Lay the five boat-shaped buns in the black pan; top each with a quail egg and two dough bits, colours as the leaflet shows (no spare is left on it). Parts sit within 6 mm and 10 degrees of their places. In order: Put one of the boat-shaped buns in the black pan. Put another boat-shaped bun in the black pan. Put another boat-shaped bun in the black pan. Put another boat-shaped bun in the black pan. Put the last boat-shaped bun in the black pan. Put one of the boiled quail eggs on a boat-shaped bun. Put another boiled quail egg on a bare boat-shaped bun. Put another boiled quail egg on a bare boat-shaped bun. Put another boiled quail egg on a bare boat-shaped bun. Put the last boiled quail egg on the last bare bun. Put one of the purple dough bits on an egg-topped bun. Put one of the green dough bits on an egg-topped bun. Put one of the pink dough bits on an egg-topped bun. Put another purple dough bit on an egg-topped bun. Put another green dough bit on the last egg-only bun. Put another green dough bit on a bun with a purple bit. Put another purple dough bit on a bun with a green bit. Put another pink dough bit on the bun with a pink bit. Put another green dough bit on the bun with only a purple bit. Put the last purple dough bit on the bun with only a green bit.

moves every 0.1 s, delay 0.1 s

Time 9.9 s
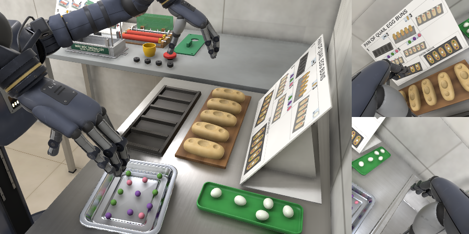C534 R466585349500600500598500479096t515488623i521606624m504606625r487607622l472604602e387582317 L512589459500600500402500521096t515512623i521394624m504394625r487393622l472396602e467575534

hold
B500500504
B500500515
B500500530
R501500503 L500500503 B500500544
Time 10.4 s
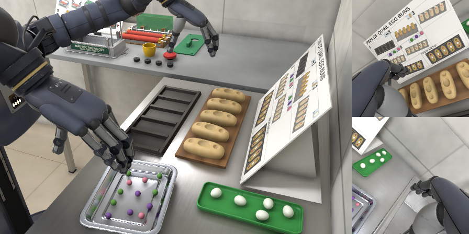C534 R469585352500600500598500482096t515488623i521606624m504606625r487607622l472604602e390582318 L512589463500600500402500518096t515512623i521394624m504394625r487393622l472396602e466575536

B500500555
B500500564
R500499501 L500500501 B500500569
B500500571
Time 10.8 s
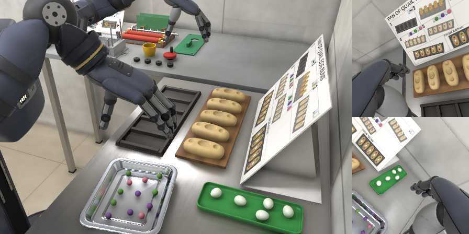C534 R486585373500600500600500500096t515488623i521606624m504606625r487607622l472604602e412582324 L508589490500600500400500500096t515512623i521394624m504394625r487393622l472396602e451575551

B500500570
B500500566
B500500559
B500500548
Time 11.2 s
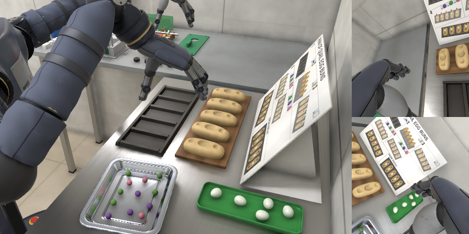C534 R500585401500600500598500520096t515488623i521606624m504606625r487607622l472604602e439582337 L498589519500600500402500480096t515512623i521394624m504394625r487393622l472396602e429575568

B500500535
R500500498 L500499498 B500500521
hold
R500500497 L501499497
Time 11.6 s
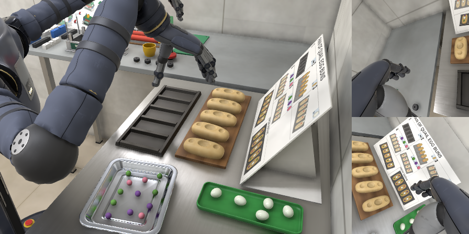C534 R505585414500600500596500529096t515488623i521606624m504606625r487607622l472604602e452582347 L491589532500600500404500470096t515512623i521394624m504394625r487393622l472396602e416575575

L501500498
hold
hold
hold
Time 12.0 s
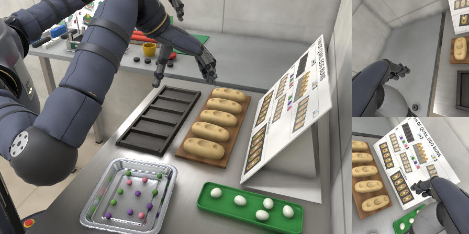C534 R505585413500600500596500529096t515488623i521606624m504606625r487607622l472604602e451582346 L492589531500600500404500471096t515512623i521394624m504394625r487393622l472396602e416575574

hold
Ri501500500r500487501l500497502
Ri502500500m501500500r500460494l502476507
Rm502500500r502439468l506444494
Ri502500500m502500500r503448451l507439465
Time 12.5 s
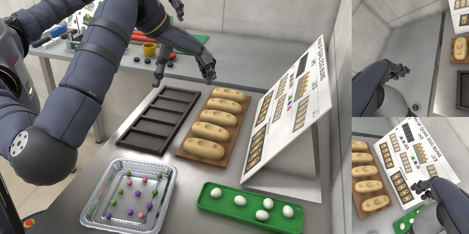C534 R505585413500600500596500529096t515488623i522605624m504606625r487591622l472598606e451582346 L492589531500600500404500471096t515512623i521394624m504394625r487393622l472396602e416575574

Rr502475452l504461454
Rr501495473l502490464
Rl500500488
Rt500501501i500497501m500498500l501501494
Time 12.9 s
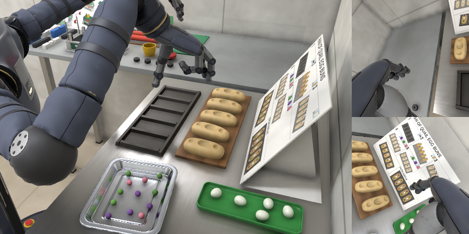C534 R505585413500600500596500529096t515488623i524605624m506606625r490540569l478538565e451582346 L492589531500600500404500471096t515512623i521394624m504394625r487393622l472396602e416575574

R503502506500498500500t500510501i500487501m500490500 L494500505
R507506515500496500500t500511501i500486501m500488500 L486500512
R511511526500493500500t500515501i500488500m500488500 L477500521
R515515535500491500500t500513500i500490499m500488500 L470500529
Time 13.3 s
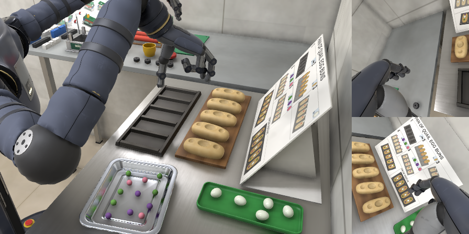C534 R506586416500600500595500532085t515496624i524594626m506598625r490540566l479539560e453582348 L489589533500600500404500471096t515512623i521394624m504394625r487393622l472396602e413576577

R518517541500489500500t500506500i500496500m500489500 L465500534
R520518543500488500500t500506500i500495500m500495500 L463500535
R520519543500488499500t500502500i500498500m501500500 L464500533
R520519543500488499500t500512500i500494500m500497500r500500498l500500499 L467500530e461505516
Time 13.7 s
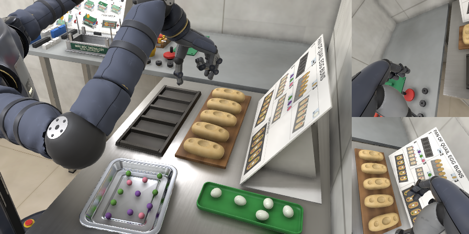C534 R514593433499600500588501547064t515507624i524586625m506585625r490540566l479539559e462583358 L475589547500600500404500471096t515512623i521394624m504394625r487393622l472396602e399580587

R520519543501488500500t500501500i500499500m500499500r500500499l500500501 L474500523
R520519543501488500500m500498500r500500501e517504532 L482499516
R521519542500488499500t500496500i500502500r500500501l500500501e515503533 L491500509
R521519542500488499500 L497500503
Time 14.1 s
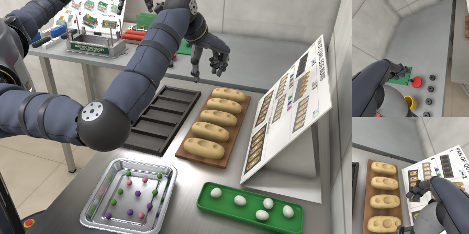C534 R523602452499600500578501562057t515511624i524583625m506584625r490540566l479539560e470585371 L463589558500600500404500471096t515512623i521394624m504394625r487393622l472396602e385582593

R520519543499488498500
R520519544497488495500
R520518544496488493500
R519518544496488493500
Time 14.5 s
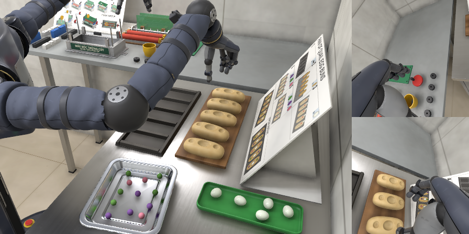C534 R533610470502600497565501576059t515510624i524584625m506584625r490540566l478539560e477588389 L462589559500600500404500471096t515512623i521394624m504394625r487393622l472396602e384583593

R519520543496488493500
R519521542497488493500
R516525537497489493500
R513530530497490493500 L500500500
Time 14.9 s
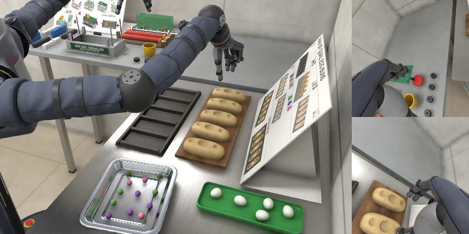C534 R542619489512599492550501587059t515510624i524584625m506584625r490540566l478539560e479590410 L462589559500600500404500471096t515512623i521394624m504394625r487393622l472396602e384583593

R509529519498491494500e497512520
R504525508499493495500e500510505
R501515502500496497500
hold
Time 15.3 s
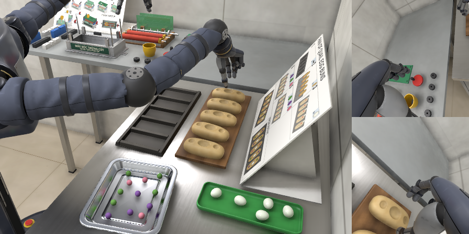C534 R546631498522597490538501593059t515510624i524584625m506584625r490540566l478539560e478595420 L462589559500600500404500471096t515512623i521394624m504394625r487393622l472396602e384583593

hold
R500499500
hold
hold
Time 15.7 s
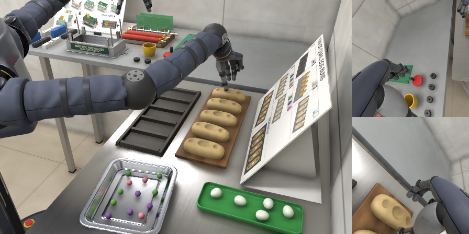C534 R546633499523597491537500593059t515510624i524584625m506584625r490540566l478539560e478596420 L462589559500600500404500471096t515512623i521394624m504394625r487393622l472396602e384582593

R500511499
R500521498
R500524499
R500519499
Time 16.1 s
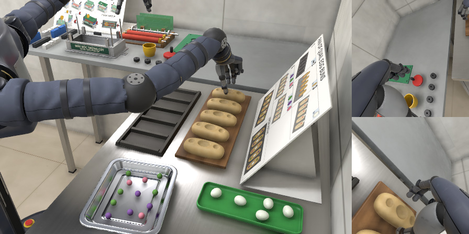C534 R546637498522597491537500593059t515510624i524584625m506584625r490540566l478539560e478598419 L462589559500600500404500471096t515512623i521394624m504394625r487393622l472396602e384582593

R500511499
hold
R500500500
hold
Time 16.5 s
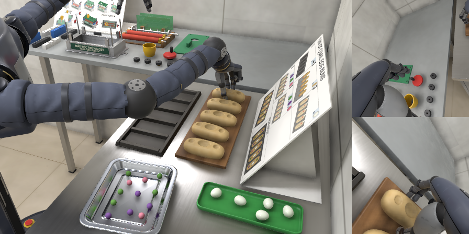C534 R546643498523597491537500593059t515510624i524584625m506584625r490540566l478539560e478601419 L462589559500600500404500471096t515512623i521394624m504394625r487393622l472396602e384582593

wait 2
Rt500505500i500495500m500495500
hold
Rt500505500i500495500m500495500
Rt500504500i500495500m500495500
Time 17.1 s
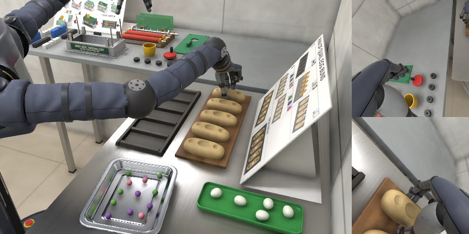C534 R546643498523597491537500593051t515514624i524580625m506580625r490540566l478539560e478601419 L462589559500600500404500471096t515512623i521394624m504394625r487393622l472396602e384582593

Rt500504500i500495500m500495500
Rt500504500i500495500m500495500
Rt500499500i500499500m500499500
Rt500504499i500498499m500498499r500500499l501500499
Rt500506499r500500497l501500497
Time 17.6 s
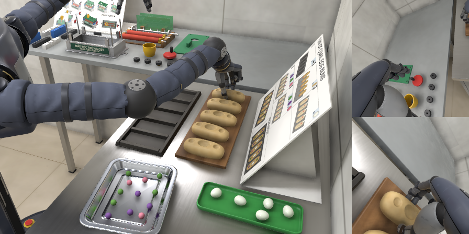C534 R546643498523597491537500593046t515515625i524576626m506576626r490540566l478539560e478601419 L462589559500600500404500471096t515512623i521394624m504394625r487393622l472396602e384582593

Rt500507499i500497500m500497499
R499494500r500500497
R498483500i499497500r500500497l500500497
R490474501t500506500i499496500m500497500
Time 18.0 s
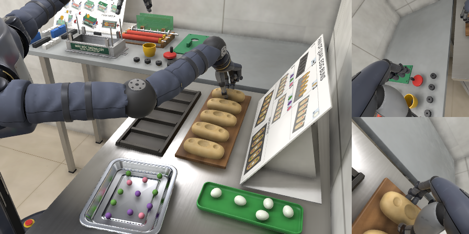C534 R546641498522597491537500593043t515517624i524575626m506575625r490540563l479539557e478601419 L462589559500600500404500471096t515512623i521394624m504394625r487393622l472396602e384582593

R477471504r500501497
R464476506m500497500l500501498e503488482
R455486507e502491481
R449495508e501496482
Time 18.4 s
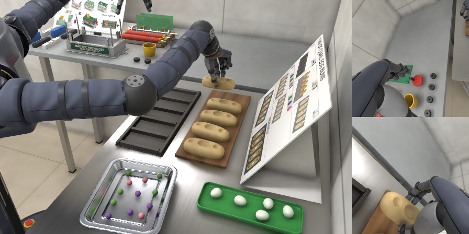C534 R535630500523597491537500593041t515518625i523574626m506574626r490541560l479540554e479596414 L462589559500600500404500471096t515512623i521394624m504394625r487393622l472396602e384582593

R448499509e501499489
R450501509e500499492
R452504508t501507499i500496499m500496499r500501499e500500496
R461507507e500501500
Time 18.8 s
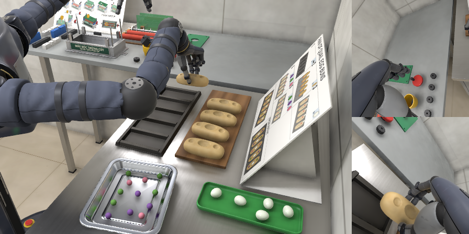C534 R512630504523597491537500593041t515518625i523574626m506574626r490541559l479540554e479595408 L462589559500600500404500471096t515512623i521394624m504394625r487393622l472396602e384582593

R475511505e500503501
R487511502500499501500
R495506501
hold
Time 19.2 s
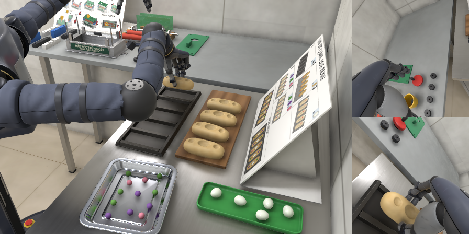C534 R503634506523597491536500593039t516519624i524573625m507573625r490542559l478540553e479596408 L462589559500600500404500471096t515512623i521394624m504394625r487393622l472396602e384583593

hold
hold
hold
R500510500500501500500
R501520501500502500500
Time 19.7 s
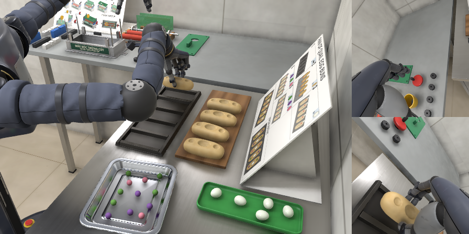C534 R503635506522597491536500593039t516519624i524573625m507573625r490542559l478540553e479596408 L462589559500600500404500471096t515512623i521394624m504394625r487393622l472396602e384583593

R501522501
R500517500
R500509499
R499503499
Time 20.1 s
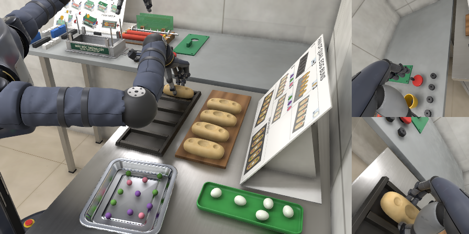C534 R503643507522597491538500593039t516519624i524573625m507573625r490542559l478540553e479601408 L462589559500600500404500471096t515512623i521394624m504394625r487393622l472396602e384583593

hold
hold
Rt500504500
Rt500501500i500499500m500499500
Rt500499500i500501500m500501500
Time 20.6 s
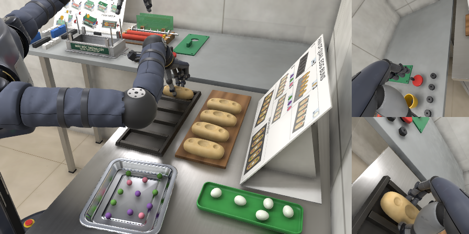C534 R503644507522597491538500593039t516519624i524573625m507573625r490542559l478540553e479601408 L462589559500600500404500471096t515512623i521394624m504394625r487393622l472396602e384583593

Rt500498500i500503500m500503500
Rt500497500i500504500m500504500
Rt500496500i500505500m500505500
Rt500496500i500504500m500505500r500499503l500500502
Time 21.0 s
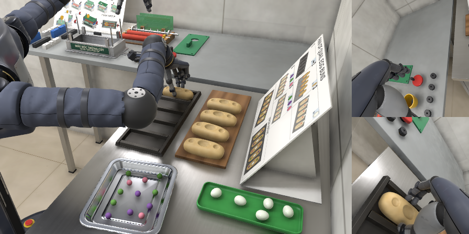C534 R503644507522597491538500593043t515517625i524575625m507575625r490542559l478540553e479601408 L462589559500600500404500471096t515512623i521394624m504394625r487393622l472396602e384583593

Rt500498500r500498503
R500500500r500498504
Rr500499503l500500502
R500498500
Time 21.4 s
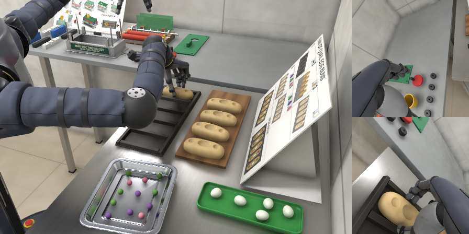C534 R503644507522597491538500593051t515514625i524579625m507580625r490540562l478540555e479601408 L462589559500600500404500471096t515512623i521394624m504394625r487393622l472396602e384583593

R501489500r500500502l500500502
R503478498r500500502l500500502
R513471491501501502500
R525470483502501505500r500501501l501499502
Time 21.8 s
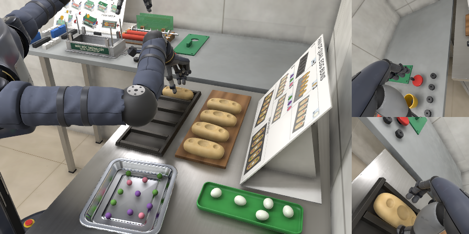C534 R503639506522597491538500593051t515514625i524579625m507580625r490539565l478540558e479599408 L462589559500600500404500471096t515512623i521394624m504394625r487393622l472396602e384583593

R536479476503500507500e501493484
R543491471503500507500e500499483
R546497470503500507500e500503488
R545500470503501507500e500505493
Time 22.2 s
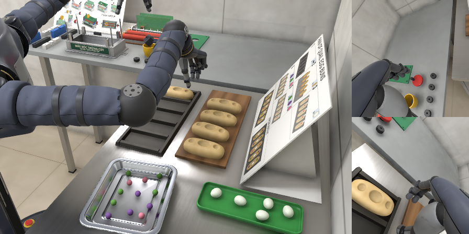C534 R517630497513599495539500592051t515514625i524579625m507580625r490540566l479539559e479596402 L462589559500600500404500471096t515512623i521394624m504394625r487393622l472396602e384583593

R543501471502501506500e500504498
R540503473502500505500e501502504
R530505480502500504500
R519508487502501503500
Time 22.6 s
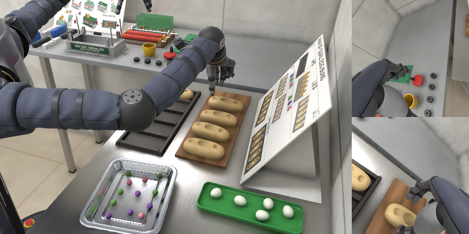C534 R536630484503600499539500592051t515514625i524579625m507580625r490540566l479539559e479598401 L462589559500600500404500471096t515512623i521394624m504394625r487393622l472396602e384583593

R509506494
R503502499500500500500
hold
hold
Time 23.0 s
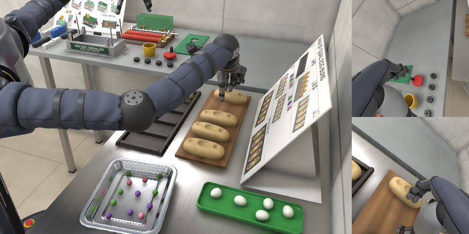C534 R541633480500600500540500592051t515514625i524579625m507580625r490540566l479539559e479599402 L462589559500600500404500471096t515512623i521394624m504394625r487393622l472396602e384582593

hold
hold
R502500505499501498500t500496500i500504500m500504500
R504500512498502495500
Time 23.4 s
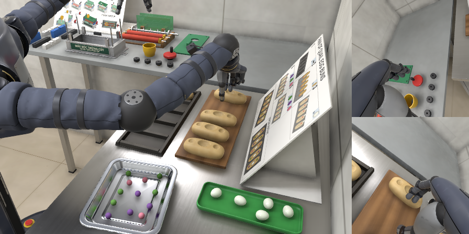C534 R541633480501600500540500592051t515514625i524579625m507580625r490540566l479539559e479599402 L462589559500600500404500471096t515512623i521394624m504394625r487393622l472396602e384582593

R506500519496503493500i500504500
R507500523496505491500
R508499526496505490500
R508500524495504491500
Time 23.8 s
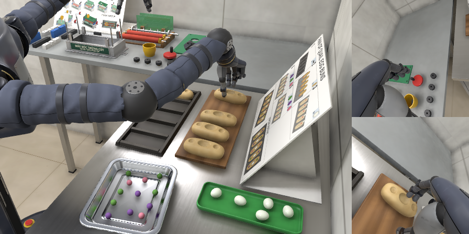C534 R545633489512599494545500589059t515510625i524584625m507584625r490540566l479539559e479597409 L462589559500600500404500471096t515512623i521394624m504394625r487393622l472396602e384582593

R506500519496503493500
R505500513498503495500
R503500506499502497500
hold
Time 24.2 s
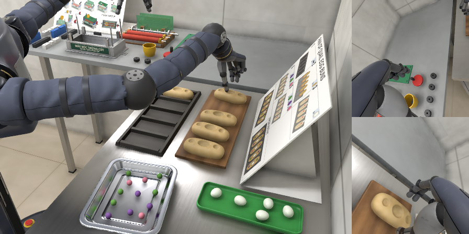C534 R548633496520597488549500587059t515510625i524584625m507584625r490540566l479539559e478595419 L462589559500600500404500471096t515512623i521394624m504394625r487393622l472396602e384582593

hold
hold
R500512500
R500523500500499499500
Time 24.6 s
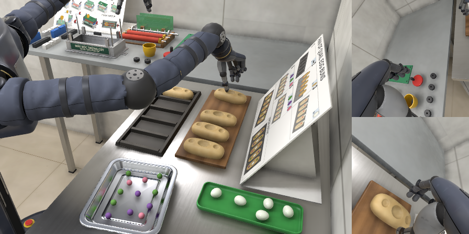C534 R548633496521597488549500587059t515510625i524584625m507584625r490540566l479539559e478595419 L462589559500600500404500471096t515512623i521394624m504394625r487393622l472396602e384582593

R500524500
R500519500
R499511500e501502500
hold
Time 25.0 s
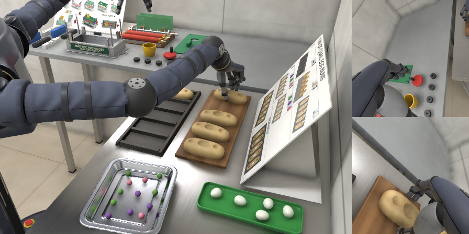C534 R548643496522597488549500587059t515510625i524584625m507584625r490540566l479539559e478600418 L462589559500600500404500471096t515512623i521394624m504394625r487393622l472396602e384582593

hold
hold
Rt500505500i500496500m500496500
R500500500i500495500m500495500
Rt500505500i500495500m500495500
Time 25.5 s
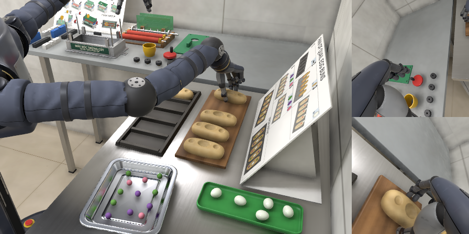C534 R548643497522597488549500587058t515510625i524583625m507583625r490540566l479539559e478600418 L462589559500600500404500471096t515512623i521394624m504394625r487393622l472396602e384582593

Rt500504500i500495500m500495500
Rt500504500i500495500m500495500
Rt500504500i500495500m500495500
Rt500499500i500501500m500498500
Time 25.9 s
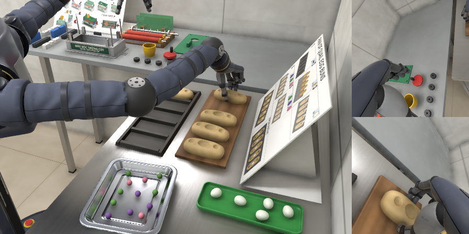C534 R548643497522597488549500587046t515516625i524577625m507577626r490540566l479539559e478600418 L462589559500600500404500471096t515512623i521394624m504394625r487393622l472396602e384582593

Rt500504499i500499499l500500499
R500498500t500506499i499498500m500498499r500500497l500500498
R499490500t500507499i499496500m500497499l500500497
R497480499
R486473497500499500500m500496499r500500497l500500498
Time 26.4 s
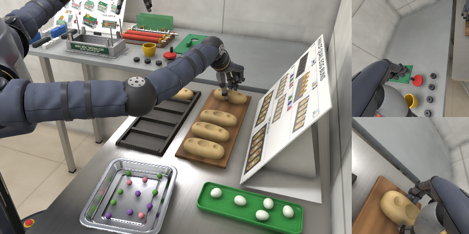C534 R548641497522597488549500587044t515517624i523576625m507576625r490540564l479539558e478599418 L462589559500600500404500471096t515512623i521394624m504394625r487393622l472396602e384582593

R474471496500497500500t500506499l500501498
R463479494500497500500i500497499r500500497
R454490493500497501500e501495468
R451497492500496501500r499501499l500501498e500496469
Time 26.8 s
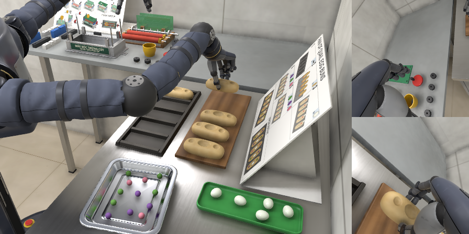C534 R537631495522597489546499589042t515518624i523575625m507575625r491540561l479540555e479595409 L462589559500600500404500471096t515512623i521394624m504394625r487393622l472396602e384582593

R450499493500496501500
R450500493499496501500
R451501493499497501500
R453503493500497501500
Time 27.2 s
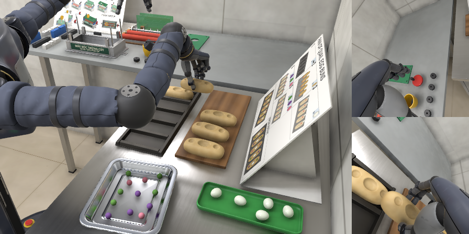C534 R516630493523597490540500591041t515518624i523575625m507574625r490541560l478541553e478594398 L462589559500600500404500471096t515512623i521394624m504394625r487393622l472396602e384583593

R458505494500497501500e498499486
R470509496500497501500
R483512497
R493509499499499501500
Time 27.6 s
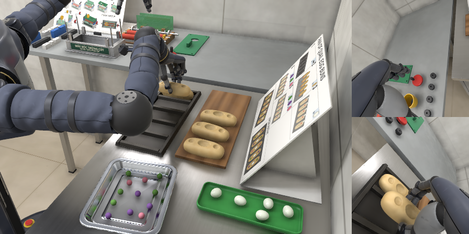C534 R498632490523597492536499593041t515519624i523574625m507574625r490541560l478541553e478594392 L462589559500600500404500471096t515512623i521394624m504394625r487393622l472396602e384583593

hold
hold
hold
R499510500
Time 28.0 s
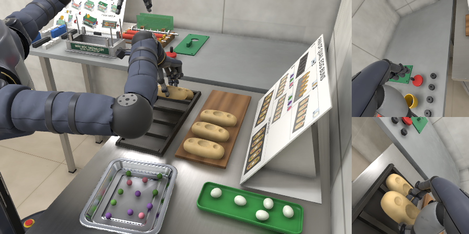C534 R496634490522597491536500593040t515519624i523574625m507574625r490541560l478541553e478595392 L462589559500600500404500471096t515512623i521394624m504394625r487393622l472396602e385583593

R499520501501501500500
R500522501
R500518500
R500510499
